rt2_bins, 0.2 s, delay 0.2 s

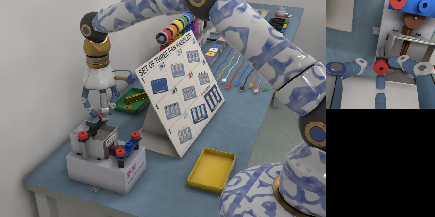R 649 -22 164, 0 0 -100, 13 99 0, 31, tips 0 -23 147, 20 12 147, -20 12 147. Base. Camera -33 666 714, 50 -72 -49, -82 -57 0

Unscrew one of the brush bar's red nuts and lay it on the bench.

0 128 128 129 129 129 42 199 128 128 128 128 128 128 128 128 128 128 128 128
